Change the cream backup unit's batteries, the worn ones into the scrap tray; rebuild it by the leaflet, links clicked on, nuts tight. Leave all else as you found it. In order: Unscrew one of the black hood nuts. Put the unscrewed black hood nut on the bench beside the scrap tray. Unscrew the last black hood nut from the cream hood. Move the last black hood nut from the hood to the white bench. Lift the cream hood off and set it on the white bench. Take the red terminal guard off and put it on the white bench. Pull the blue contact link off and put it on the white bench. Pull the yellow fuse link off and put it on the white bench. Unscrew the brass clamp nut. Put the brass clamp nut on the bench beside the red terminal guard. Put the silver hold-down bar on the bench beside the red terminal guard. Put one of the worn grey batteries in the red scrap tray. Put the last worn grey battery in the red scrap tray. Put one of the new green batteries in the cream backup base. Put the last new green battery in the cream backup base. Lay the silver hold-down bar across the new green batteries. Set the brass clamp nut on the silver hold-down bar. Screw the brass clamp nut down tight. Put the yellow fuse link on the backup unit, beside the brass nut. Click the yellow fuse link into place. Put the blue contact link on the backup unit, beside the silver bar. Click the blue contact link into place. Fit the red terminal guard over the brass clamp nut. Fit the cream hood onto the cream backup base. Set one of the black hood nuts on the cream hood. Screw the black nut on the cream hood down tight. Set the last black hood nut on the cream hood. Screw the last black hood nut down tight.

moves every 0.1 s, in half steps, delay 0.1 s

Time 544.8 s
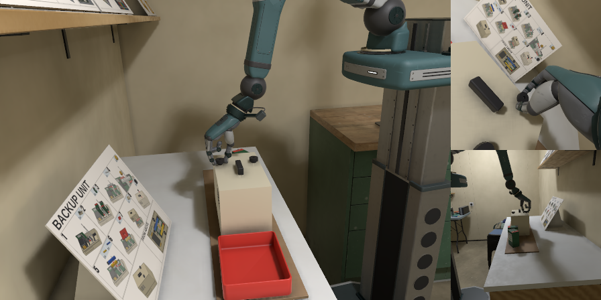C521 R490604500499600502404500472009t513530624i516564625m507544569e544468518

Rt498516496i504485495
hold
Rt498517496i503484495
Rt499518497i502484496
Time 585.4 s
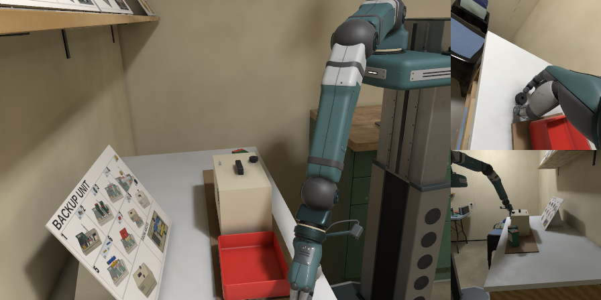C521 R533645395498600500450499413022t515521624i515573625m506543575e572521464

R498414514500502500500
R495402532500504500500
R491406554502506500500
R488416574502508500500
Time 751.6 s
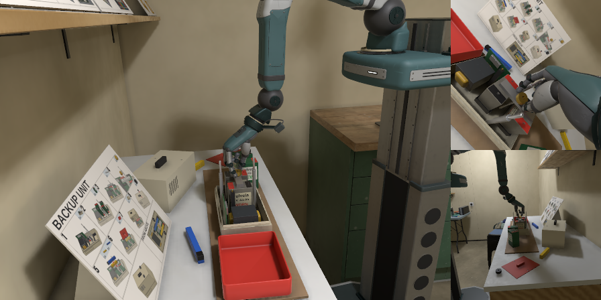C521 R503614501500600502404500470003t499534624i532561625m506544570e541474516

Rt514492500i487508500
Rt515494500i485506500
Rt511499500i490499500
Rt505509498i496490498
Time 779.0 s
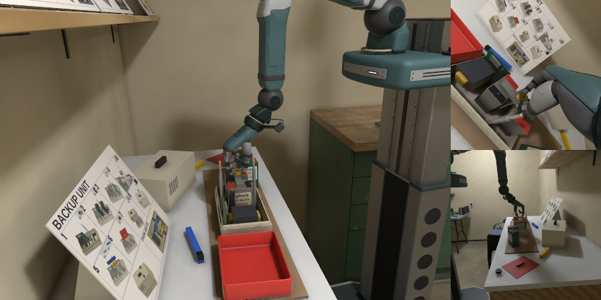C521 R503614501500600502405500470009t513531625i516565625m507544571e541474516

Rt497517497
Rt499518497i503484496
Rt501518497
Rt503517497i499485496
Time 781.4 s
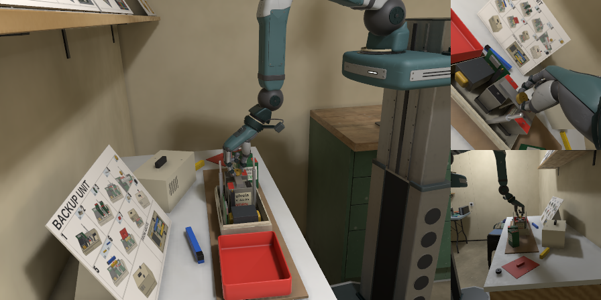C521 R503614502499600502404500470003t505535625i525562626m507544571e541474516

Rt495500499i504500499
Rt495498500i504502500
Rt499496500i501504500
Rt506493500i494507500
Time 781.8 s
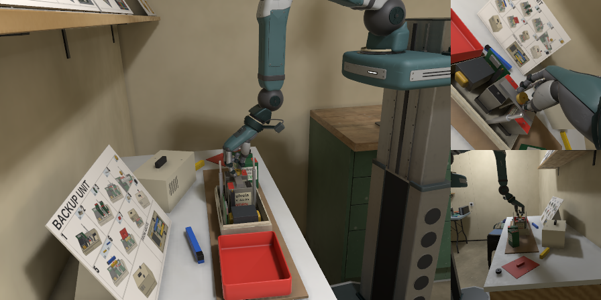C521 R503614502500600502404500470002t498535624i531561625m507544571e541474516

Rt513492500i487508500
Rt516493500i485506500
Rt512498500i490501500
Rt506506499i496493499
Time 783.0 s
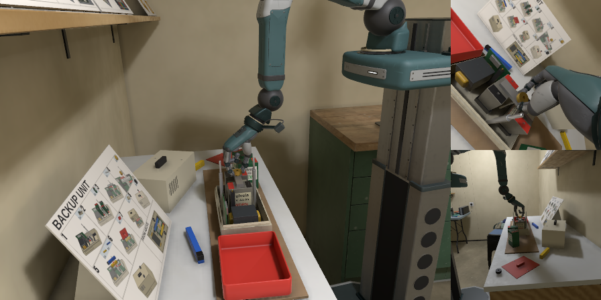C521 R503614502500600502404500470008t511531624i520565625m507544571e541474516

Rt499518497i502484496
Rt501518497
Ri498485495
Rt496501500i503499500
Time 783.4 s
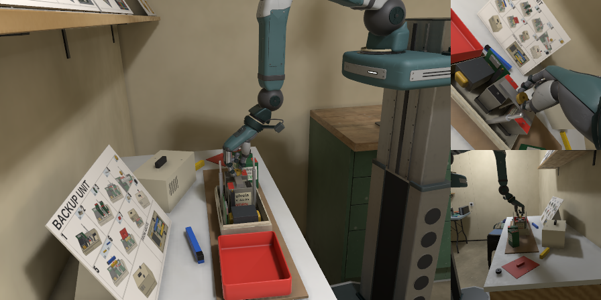C521 R503614502499600502404500470001t503536625i527561625m507544571e541474516

Rt495498500i505501500
Rt496497500i503503500
Rt503494500i498506500
Rt510492500i490508500
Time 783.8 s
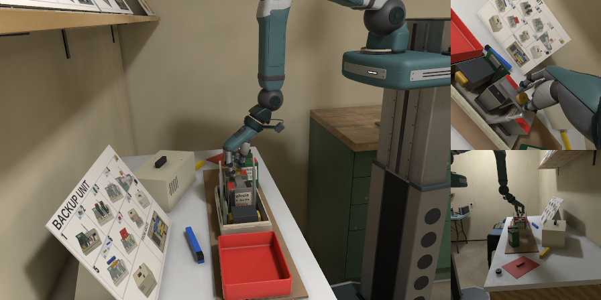C521 R503614502500600502404500470004t498534625i531562625m507544571e541474516

Rt516492500i486507500
Rt514496500i488503500
Rt508503499i493496499
Rt503511497i499489498
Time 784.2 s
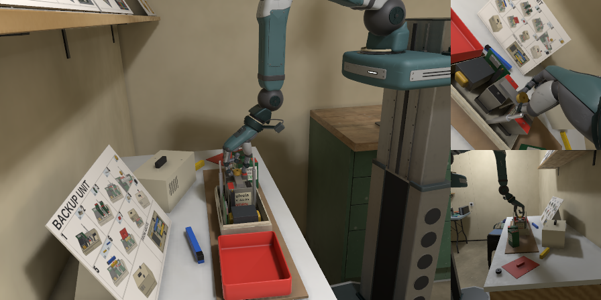C521 R503614502500600502404500470015t515527625i516570625m507544571e541474516

Rt501516496i501485497
Rt498514497i502486497
hold
Rt497514496i503486496
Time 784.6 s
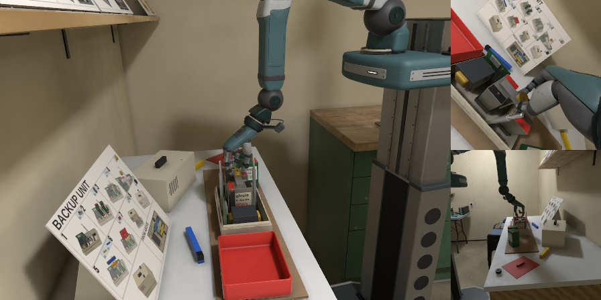C521 R503614501500600502405500470009t515531624i515565625m507544571e541474516

Rt497515496i504486496
Rt496516496i505485496
Rt497517497i505485496
Rt498518497i504484496
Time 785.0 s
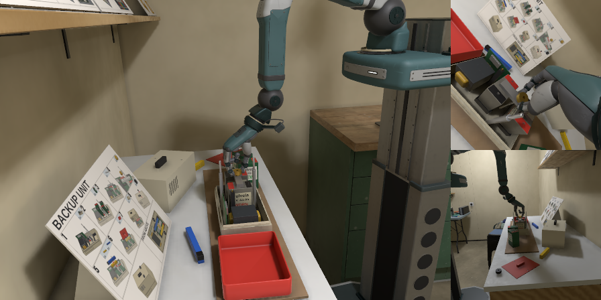C521 R503614501500600502404500470008t510531625i520564625m507544571e541474516

Rt500518497
Rt502518497i499485495
Rt496502500i503498500
Rt495499500i504500500
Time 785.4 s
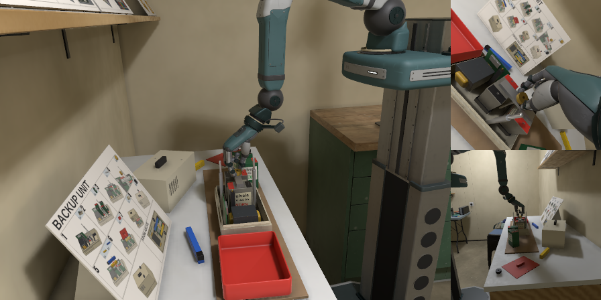C521 R503614502499600502404500470001t502537625i527561625m507544571e541474516

Rt496498500i504502500
Rt500496500i500505500
Rt507493500i493508500
Rt514492500i487508500
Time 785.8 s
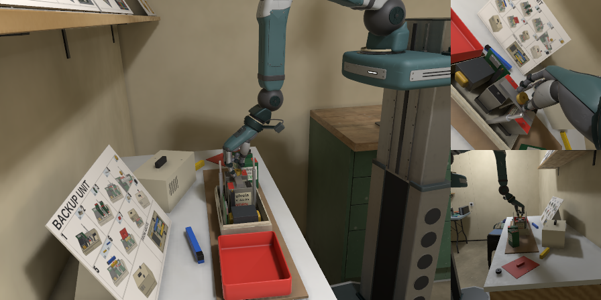C521 R503614502500600502404500470005t499534625i530564625m507544571e541474516

Rt516493499i486505499
Rt510499499i491499499
Rt505508498i497491498
Rt502514497i501485498
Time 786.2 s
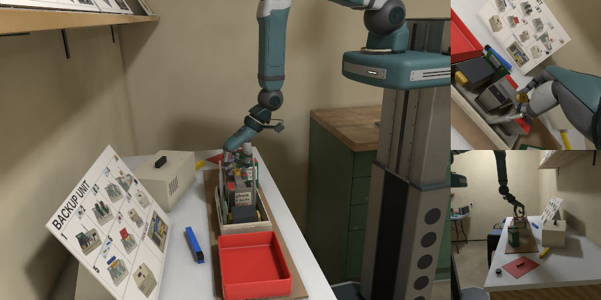C521 R503614502500600502404500470013t515528624i515569625m507544571e541474516

Rt498515497i502485497
hold
Rt498514496i503487496
Rt497514496i504486496
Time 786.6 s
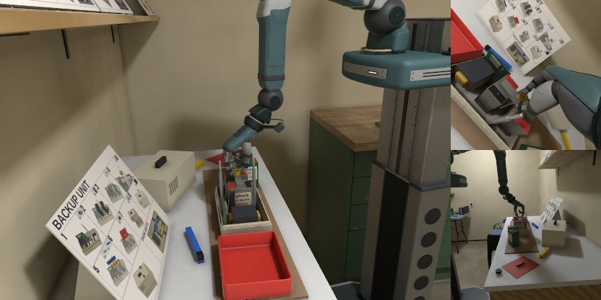C521 R503614501500600502405500470009t514531625i515565625m507544571e541474516

Rt497515496i505486496
Rt497516497i504485496
Rt498517497i503485496
Rt500518497i502484496
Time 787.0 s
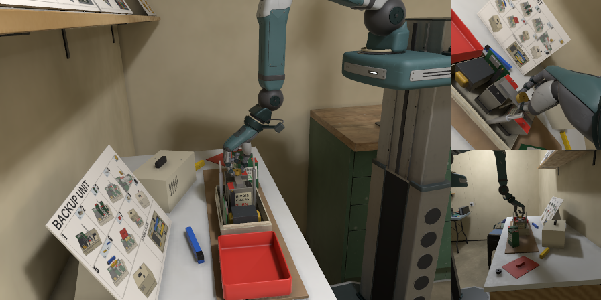C521 R503614501499600502404500470007t508532625i522564625m507544571e541474516

Rt501518497
Rt496504500i503497500
Rt495501500i503500500
Rt495498499i504502499
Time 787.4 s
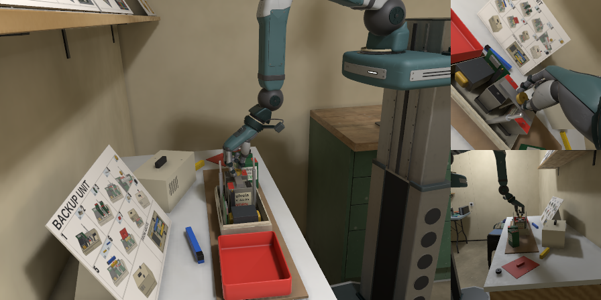C521 R503614502499600502404500470001t501536625i528561626m507544571e541474516

Rt498497499i502503499
Rt504493500i496507500
Rt512491500i489508500
Rt516493500i485506500
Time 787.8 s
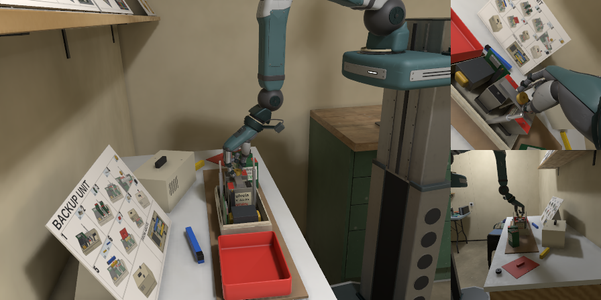C521 R503614502500600502404500470008t501532624i528566625m507544571e541474516

Rt513497500i489502500
Rt507505499i495495499
Rt503512498i500487498
Rt501516497i501484497
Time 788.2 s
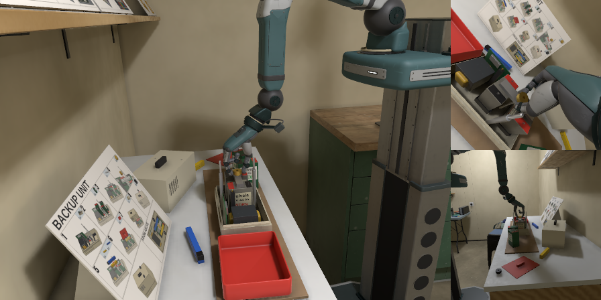C521 R503614502500600502404500470011t515529624i515567625m507544571e541474516

Rt498514497i502486497
hold
Rt497514496i504486496
Rt497515496i505486496
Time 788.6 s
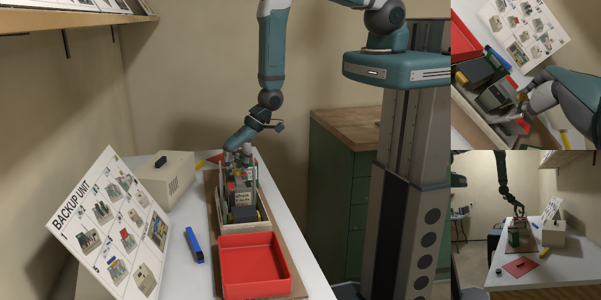C521 R503614501500600502405500470009t514531625i516565625m507544571e541474516

Rt497516496
Rt498517496i504485495
Rt499518497i503484496
Rt500518497
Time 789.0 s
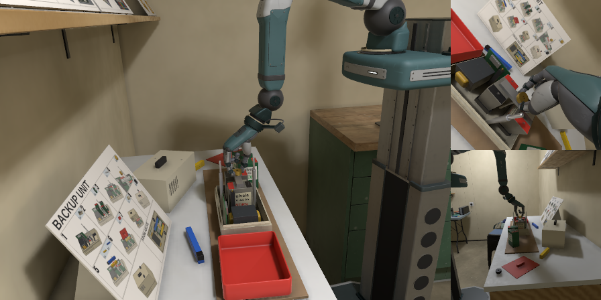C521 R503614502500600502404500470006t507533624i523563625m507544571e541474516

Ri498485495
Rt496502500i503499500
Rt495499500i505501500
Rt496498500i504502500
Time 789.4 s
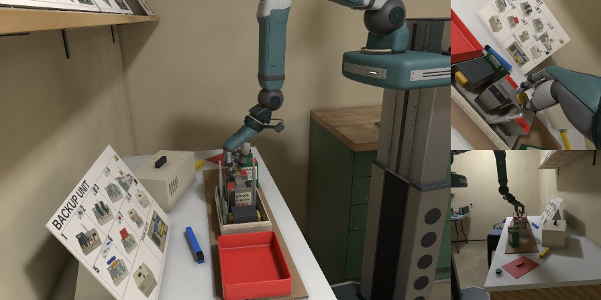C521 R503614501499600502404500470001t501536625i529560625m507544571e541474516

Rt502495500i499505500
Rt509492500i491508500
Rt515492500i486508500
Rt514494500i486505500
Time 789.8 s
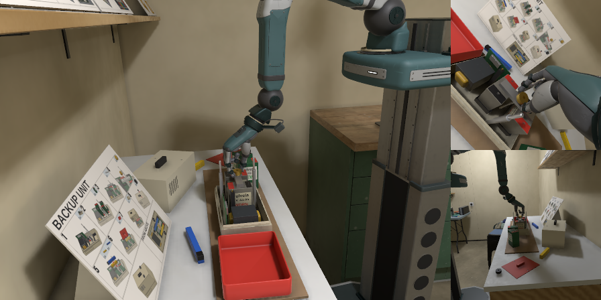C521 R503614502500600502404500470010t505530625i525567625m507544571e541474516

Rt509501499i492498499
Rt504510498i498490498
Rt502515496i502484497
Rt497514497i502485497
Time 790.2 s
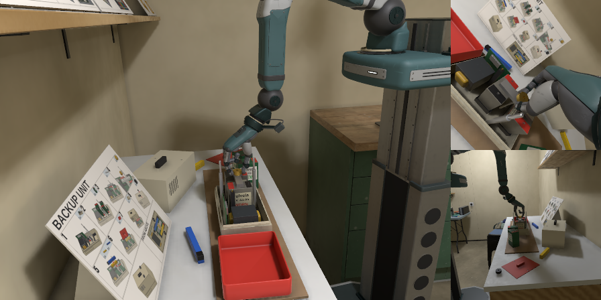C521 R503614502500600502404500470010t516530624i515566625m507544571e541474516

hold
Rt497514496i503487496
Rt497515496i504486496
Rt497516496i505486496
Rt497517496i504485495
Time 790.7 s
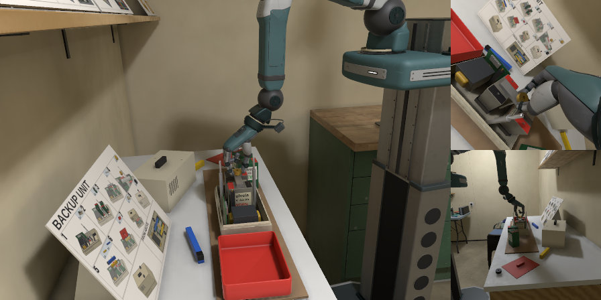C521 R503614501500600502404500470009t512531624i517565625m507544571e541474516

Rt498518497i503485496
Rt500518497i502484496
hold
Rt496503500i503497500
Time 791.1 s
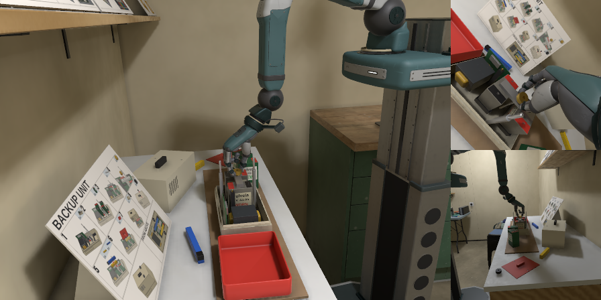C521 R503614501499600502404500470004t505534625i525562625m507544571e541474516

Rt495500500i504500500
Rt495499499i505501499
Rt499497499i501504499
Rt506493500i495507500
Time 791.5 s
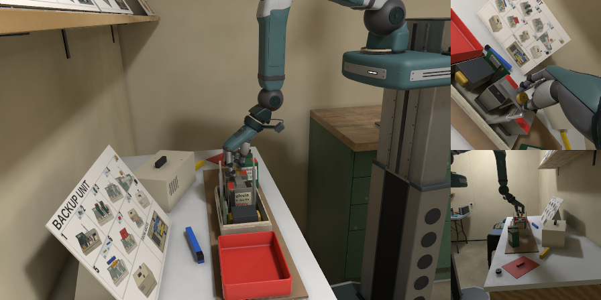C521 R503614501500600502404500470002t499536625i531561625m507544571e541474516

Rt513491500i487508500
Rt515493500i485506500
Rt511498500i489501500
Rt506506499i496493499
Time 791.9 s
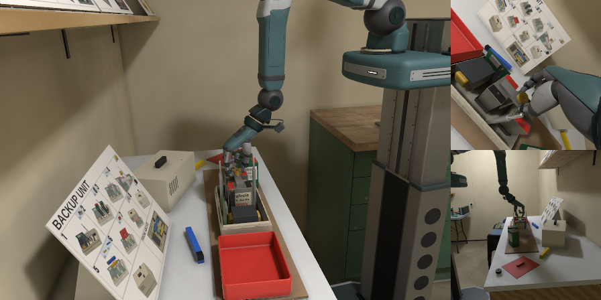C521 R503614502500600502404500470014t510528624i519569625m507544571e541474516

Rt503514497i501486497
Rt501516497i502485497
Rt498513497i502486497
Rt497513496i503486496
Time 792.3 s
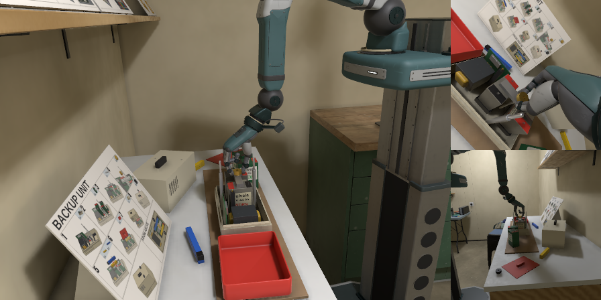C521 R503614502500600502405500470009t515531624i515565625m507544571e541474516

Rt497514496i504486496
Rt497515496i505486496
Rt497516497i504485496
Rt498517497i503485496
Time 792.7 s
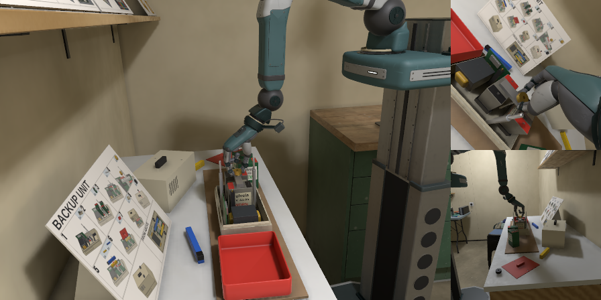C521 R503614502500600502404500470008t510531624i520564625m507544571e541474516

Rt499518497i502484496
Rt501518497
Ri499485495
Rt504509499i500491497
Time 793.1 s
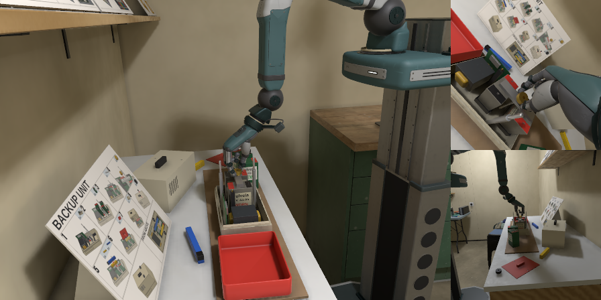C521 R503614502499600502404500470002t503536625i526561626m507544571e541474516

Rt498502500i502497499
Rt495498500i504502500
Rt497497500i502504500
Rt503494500i497507500
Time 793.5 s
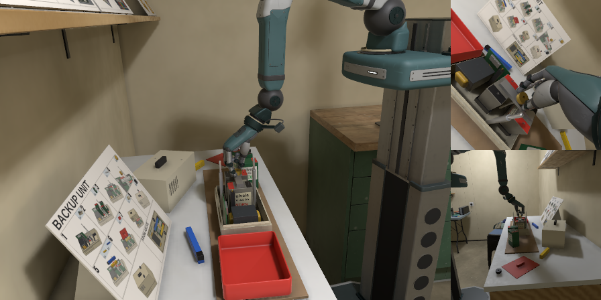C521 R503614502500600502404500470002t499535625i531561625m507544571e541474516

Rt510492500i490508500
Rt514492499i487507500
Rt499501500i501499500
Rt502499500i499499500m500500502
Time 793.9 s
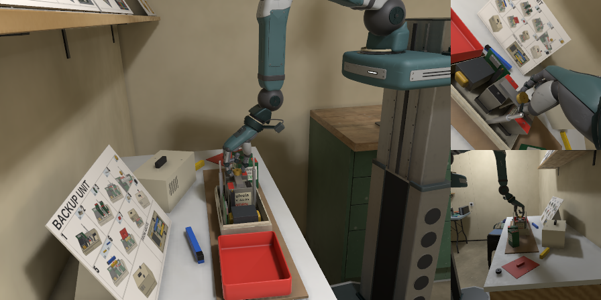C521 R503614502500600502404500470014t510528625i520570625m507544571e541474516

Rt506497499i495500500m499500504
hold
hold
R500496500i498500500
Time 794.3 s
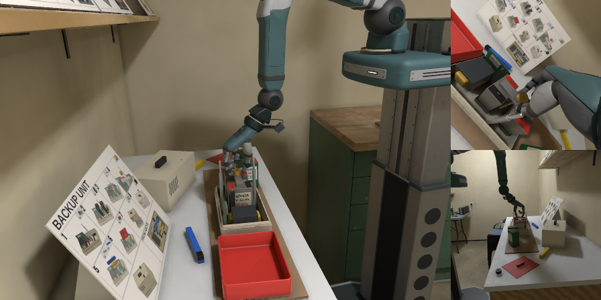C521 R503614502500600502404500470016t515526624i517569625m506544574e541474516

R500494500
hold
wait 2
Rt500504501i500495500
hold
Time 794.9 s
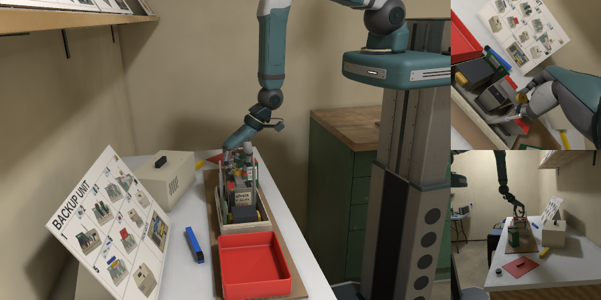C521 R503613501500600502405500470017t515525624i516569625m506544574e542473516

Rt500504500i500495500
Rt500505500i499500500
Rt500505500
Rt500504499i500494499m500500499
Rt501507497i502489497m500500497
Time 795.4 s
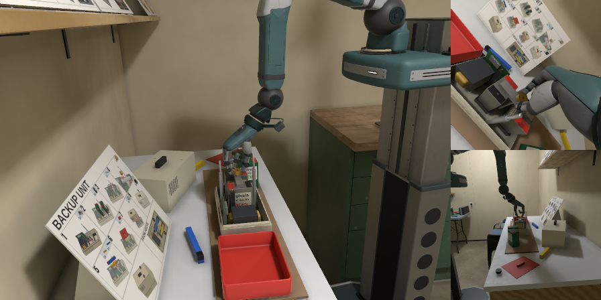C521 R503613501500600502405500470011t515530625i515567626m506544574e542473516

Rt501511496i502485496
Ri502487496m500500497
Rm500500497
Rm500500497
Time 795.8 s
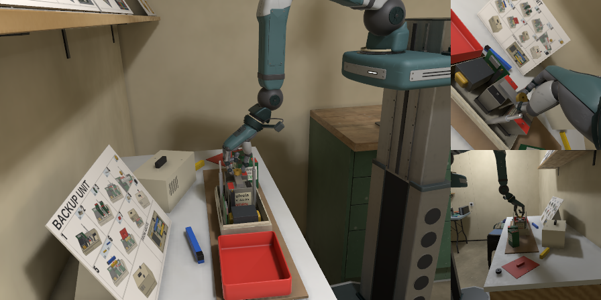C521 R503613501500600502405500470009t515530624i515564625m506544571e541473516

Rm500500497
hold
Rm500500497
hold
Rm500500497
hold
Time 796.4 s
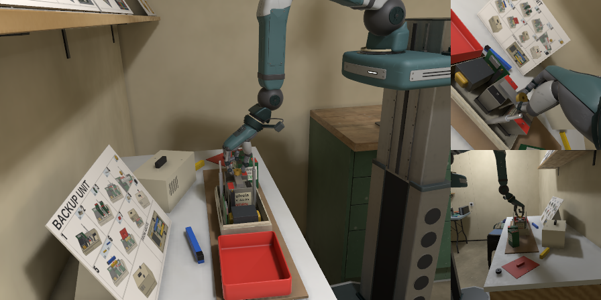C521 R503613501499600502405500470009t515530624i516564625m506544566e541473516

Rm500501497
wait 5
Rt501506498i501494498m500500501
Rt500496500i500504500m500500502
Rt500495500i500505500m500500503
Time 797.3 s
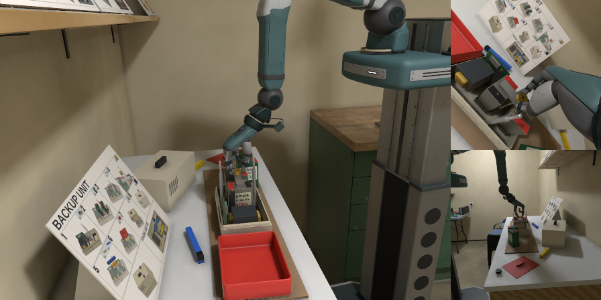C521 R503613501500600502405500470010t515530624i516565625m506545563e541473516

hold
Rt501498500i499502500m500500502
Rt502499500i499500500m500500502
Rt501501500i499498500
Rt501506499i500494499m500500502
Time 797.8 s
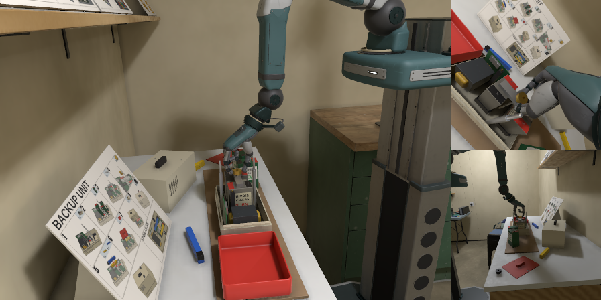C521 R503613501500600502405500470017t516525624i515569625m506545567e542473516

Rt501513498i502487498
Rt500516497i502484497
Rt497513497i502485497m500500501
Rt497513497i503485496
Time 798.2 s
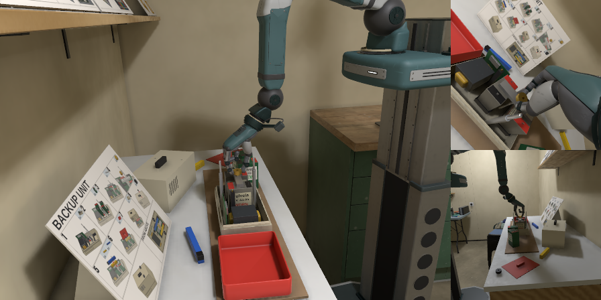C521 R503613501500600502405500470010t516530624i515565626m506545568e542473516

Rt497514496
Rt497515496i504485495
Rt496516496i504485495m500500501
Ri504484495
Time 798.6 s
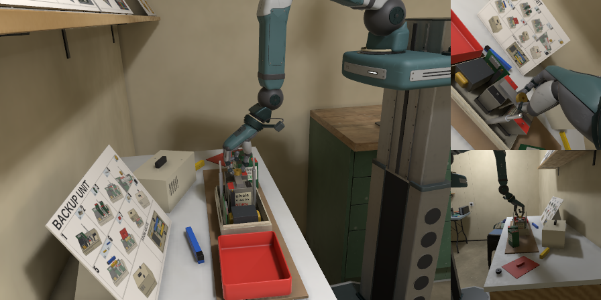C521 R503613501499600502404500470009t512530624i518564626m506545569e542473516

Rt498518497i503484496
Ri501483495
Rt502517497
Rt496502500i503497500
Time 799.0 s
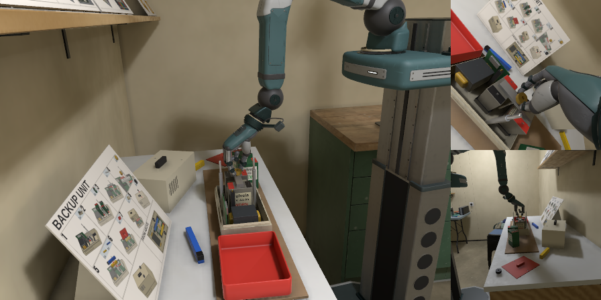C521 R503613502499600502404500470003t504534624i526561626m506545569e542473516

Rt495499500i505500500
Rt496498500i504501500
Rt501495500i500504500
Rt508493500i492507500
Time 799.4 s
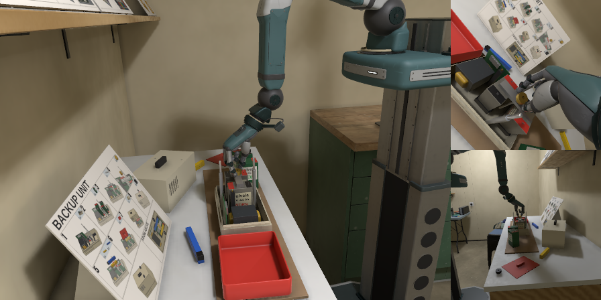C521 R503613502500600502404500470004t499534624i531561626m506545569e541473516

Rt514492500i486508500
Rt514494500i486505500
Rt510501499i492499499
Rt504509498i498490498
